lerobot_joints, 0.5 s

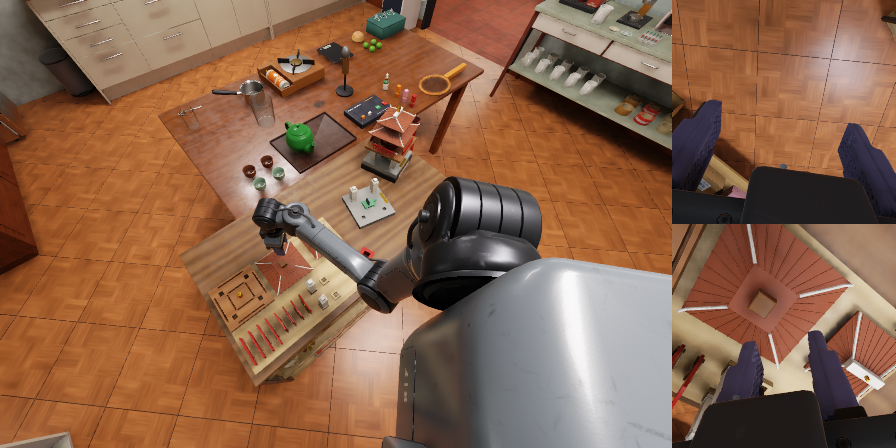R joints 5 0 31 90 -31 -95 -7, 422 -409 954, 0 0 -100, 12 -99 0, 38. L joints -1 -4 43 111 -7 -108 -36, 320 480 1028, 0 0 -100, 0 -100 0, 94. Torso joints 656. Base. Head -80 60. Camera 172 -65 1772, 9 -49 -87, -98 -18 0
{"right_j1.pos": 5.3, "right_j2.pos": 0.3, "right_j3.pos": 30.7, "right_j4.pos": 90.0, "right_j5.pos": -30.5, "right_j6.pos": -95.1, "right_j7.pos": -6.8, "right_grip.pos": 40, "left_j1.pos": -1.0, "left_j2.pos": -3.9, "left_j3.pos": 42.9, "left_j4.pos": 110.8, "left_j5.pos": -7.4, "left_j6.pos": -107.5, "left_j7.pos": -35.9, "left_grip.pos": 100, "t1.pos": 655.6, "forward.pos": 0.0, "left.pos": 0.0, "turn_left.pos": 0.0, "pan.pos": -79.6, "tilt.pos": 60.1}

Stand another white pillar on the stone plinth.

{"right_j1.pos": -4.3, "right_j2.pos": -5.1, "right_j3.pos": 27.3, "right_j4.pos": 102.1, "right_j5.pos": -22.0, "right_j6.pos": -96.2, "right_j7.pos": 8.0, "right_grip.pos": 40, "left_j1.pos": -1.0, "left_j2.pos": -3.9, "left_j3.pos": 42.8, "left_j4.pos": 110.8, "left_j5.pos": -7.4, "left_j6.pos": -107.5, "left_j7.pos": -35.9, "left_grip.pos": 100, "t1.pos": 655.6, "forward.pos": -0.1, "left.pos": -0.1, "turn_left.pos": 0.0, "pan.pos": -79.5, "tilt.pos": 60.1}
